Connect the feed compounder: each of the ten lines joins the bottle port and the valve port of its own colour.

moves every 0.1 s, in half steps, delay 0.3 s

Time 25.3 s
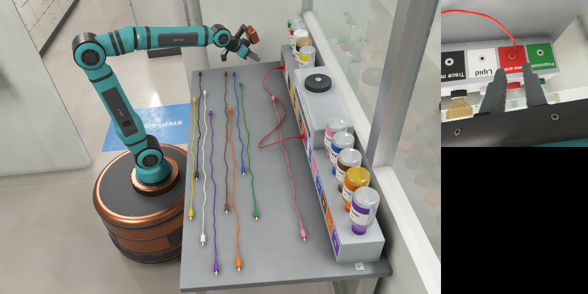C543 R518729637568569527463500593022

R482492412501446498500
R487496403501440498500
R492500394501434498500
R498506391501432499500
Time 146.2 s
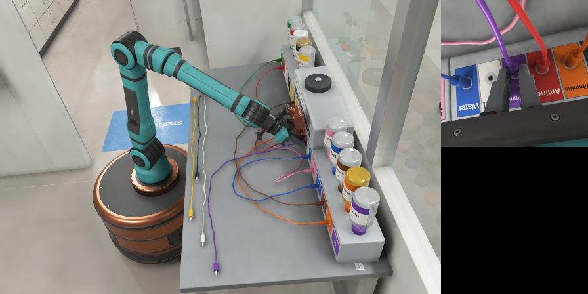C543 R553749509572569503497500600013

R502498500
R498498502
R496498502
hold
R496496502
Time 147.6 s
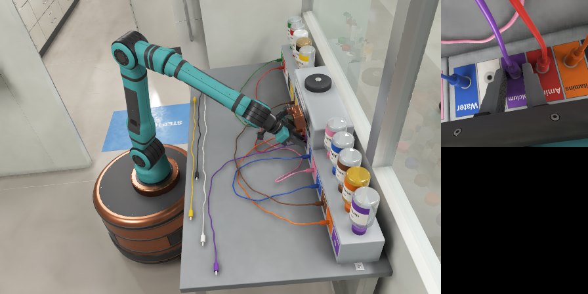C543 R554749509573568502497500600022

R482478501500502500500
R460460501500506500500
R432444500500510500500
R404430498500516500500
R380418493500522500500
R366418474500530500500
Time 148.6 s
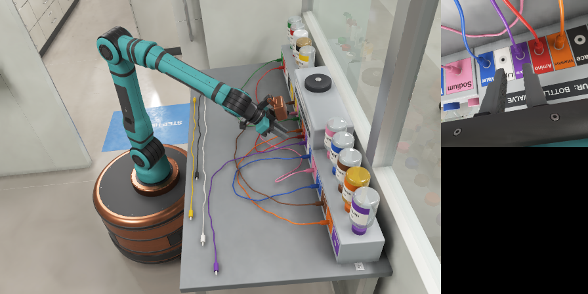C543 R535735507573568494508500600022

R395484353500556500500
R402490344498556501500
R407494340498556501500
R412498336498556501500
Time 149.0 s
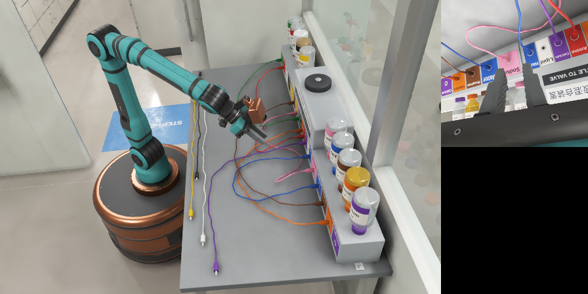C543 R513728489568568473537499593022

R416502335498556501500
R418508334498556501500
R419510334498556501500
R421516335499556501500
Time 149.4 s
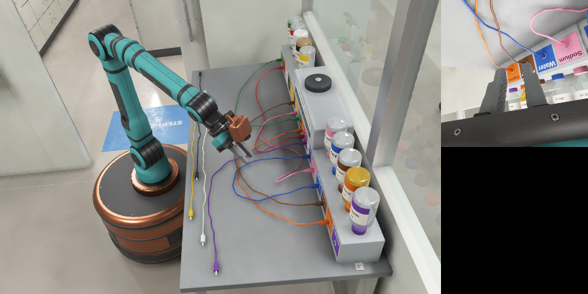C543 R500727467559568457560499580022

R423522335499558502500
R424532336497558500500
R427542340497560501500
R433558351497560501500
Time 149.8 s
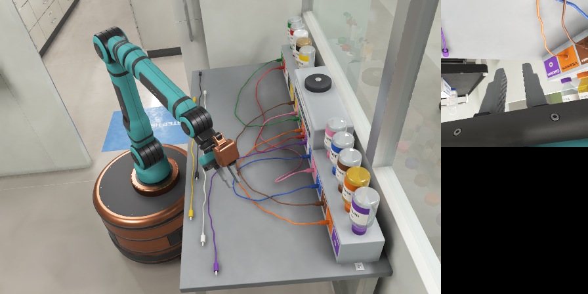C543 R487728441543569442581499559022

R440572367497558501500
R456580395497550501500
R472578428498538501500
R483562459498526502500
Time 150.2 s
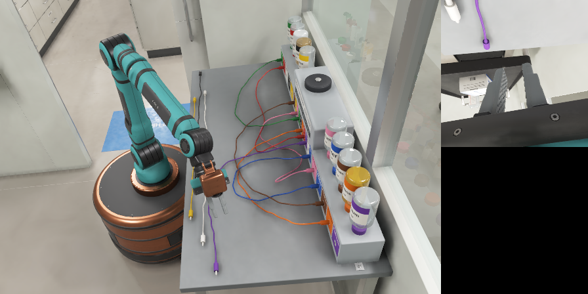C543 R476735416523569431595499531022

R492538481
hold
R498504498500502500500
hold
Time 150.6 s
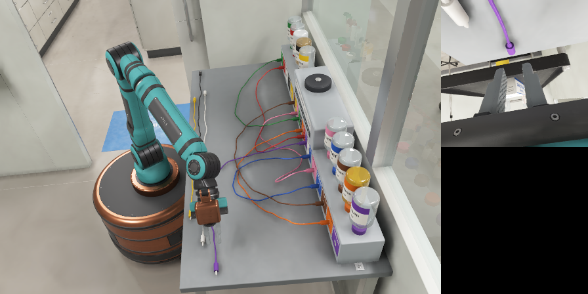C543 R470748401505568427600500507022

hold
hold
R498502496
R499508486
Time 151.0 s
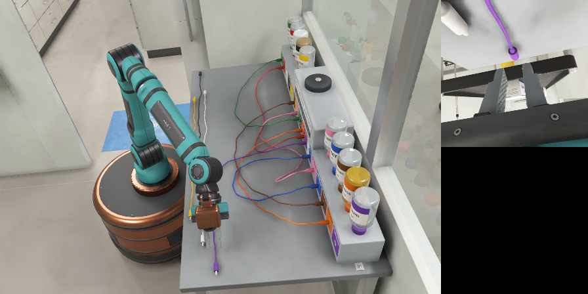C543 R470749401504568427600500505022

R499518472
R500524460
R502532456
R502536456
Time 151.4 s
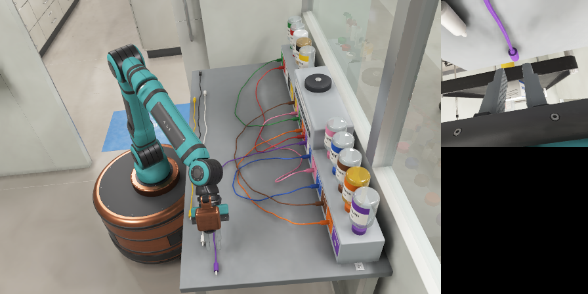C543 R470751399504568427600500505022

R502536468
R499530478
R499518490
hold
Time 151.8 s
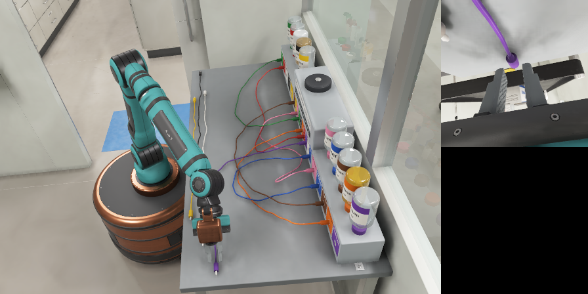C543 R470757391504568427600500505022

R498500500
hold
R498498502500500500478
hold
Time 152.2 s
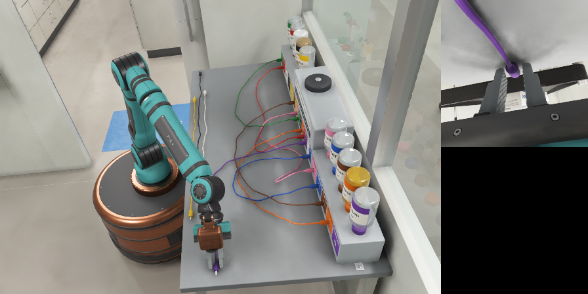C543 R470759390504568427600500505022

hold
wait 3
R500480502
R504462502500496500500
R514432503500488500500
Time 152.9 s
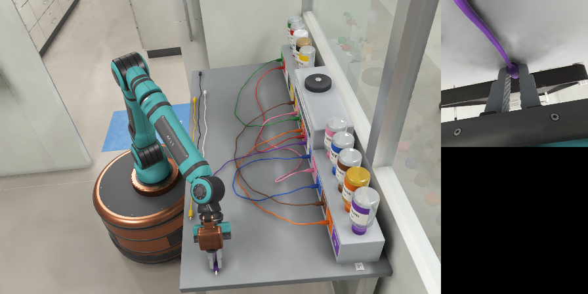C543 R470760390504568427600500505013

R528410506500476500500
R552406508500460498500
R577416512498446498500
R599438514498438498500
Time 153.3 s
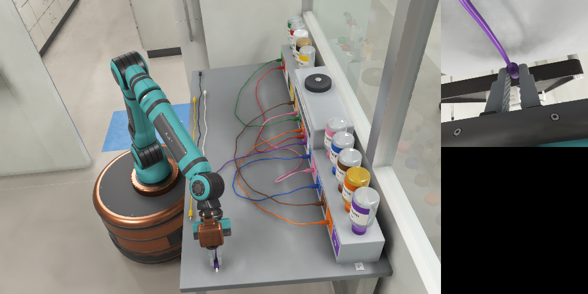C543 R472752390507569428599501510013

R614456515499434498500
R620470514498434499500
R624478515499432497500
R626486516499432497500
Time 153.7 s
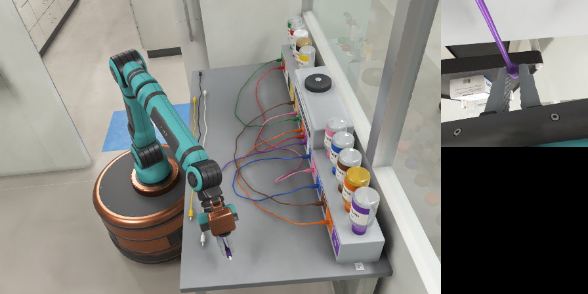C543 R484742392526569432593500535013

R626490519499432497500
R629494519500432497500
R629494519500430497500
R629496518502430499500
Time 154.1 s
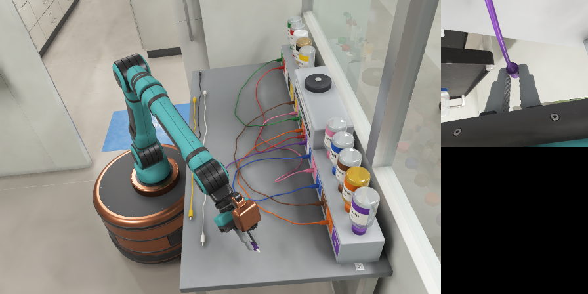C543 R503739394548569445575500566013

R628500517500430500500
R626504518499432498500
R623512519501432497500
R612528516501438497500
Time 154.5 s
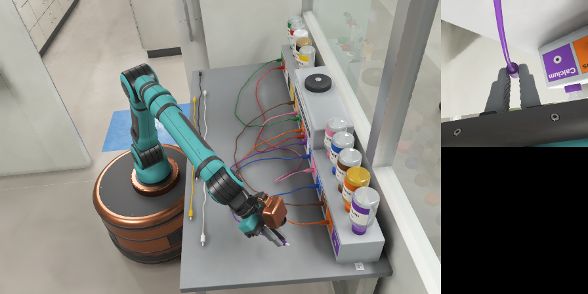C543 R523738396565569467546500589013

R596544513501444498500
R575552510502460498500
R553548508500474500500
R530532505
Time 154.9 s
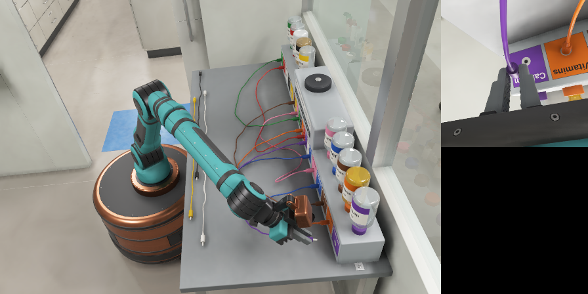C543 R544742398573568494508500600013

R514516504500494500500
hold
hold
hold
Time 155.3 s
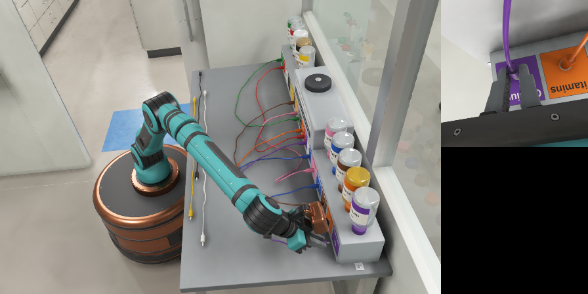C543 R551749399573568502497500600013

R504496502
R512496502
R518496503
R524496503
R524496503
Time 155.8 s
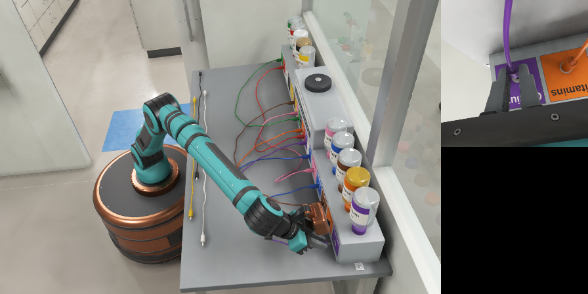C543 R552749399573568503497500600013

R526496503
R524496503
R524498503
hold
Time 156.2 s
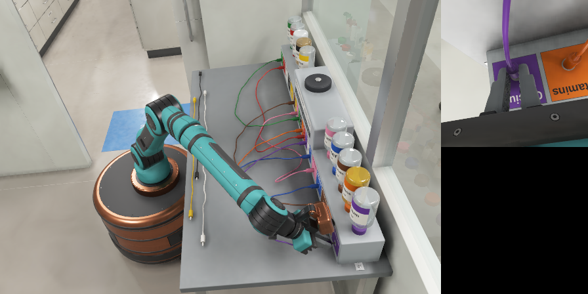C543 R555749399573568503497500600013

R516498501
hold
hold
R502498502
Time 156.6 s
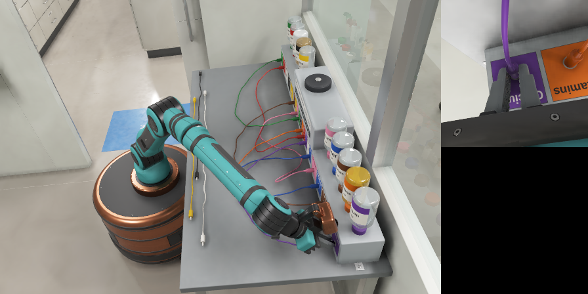C543 R557749399572569503496499600013

R496498502
hold
R496496502
hold
hold
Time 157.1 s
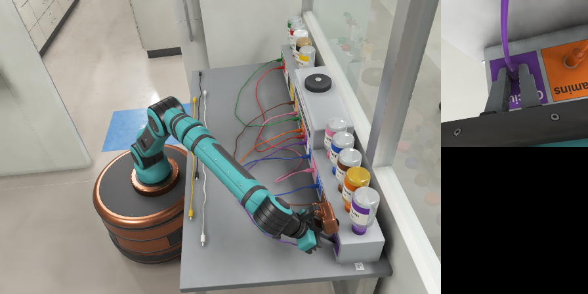C543 R557749399573568503497500600013

R498496502500500500510
R498496502500500500509
hold
R498496502
hold
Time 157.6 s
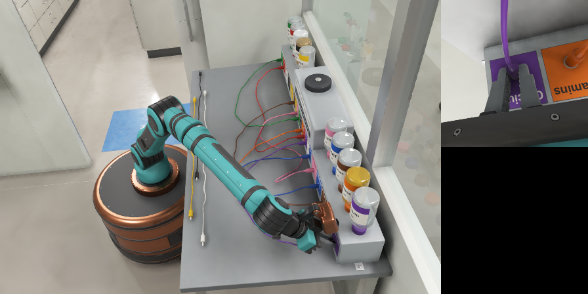C543 R557749399573568503497500600013

hold
R494490502
R484478503500502500500
R462462501500506500500
R438446500500510500500
R412432500500514500500
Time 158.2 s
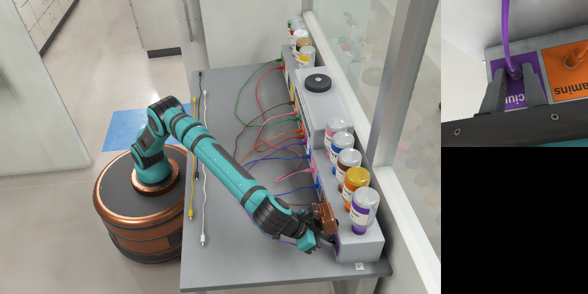C543 R557749399573568503497500600022

R388420499500520500500
R368420503500528500500
R356426511498536500500
R351440523498546500500
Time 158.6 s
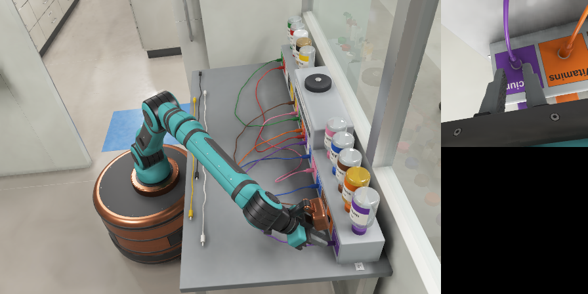C543 R549742399573568499501500600022

R347454537500554500500
R350468547500562500500
R352480552500564500500
R359488558499566503500
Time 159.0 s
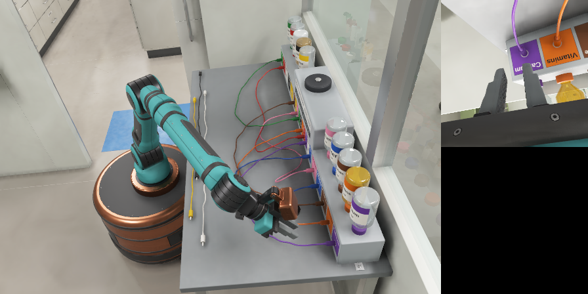C543 R528731400572568486519500598022

R364496559499566503500
R371502561499568503500
R374506561498568501500
R379512559500568500500
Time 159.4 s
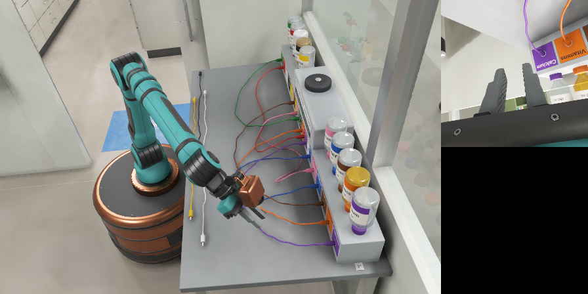C543 R502727408562568461554499584022

R381518558500568500500
R386530553500568500500
R392542548499568502500
R403558541499564502500
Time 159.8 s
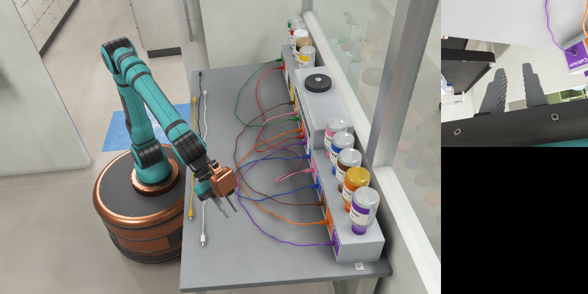C543 R485728416546568443578500562022

R418574531499562502500
R438580518497552501500
R461580507498542501500
R479562503500526502500
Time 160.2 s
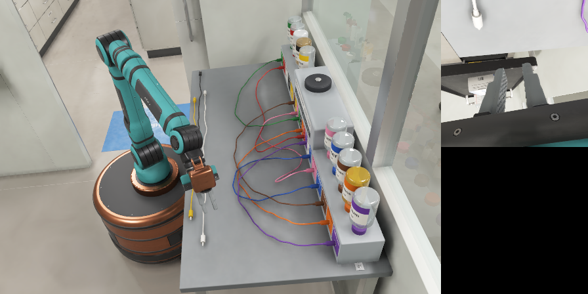C543 R466736425520569430596499527022

R490536501
R494514502500506500500
hold
hold
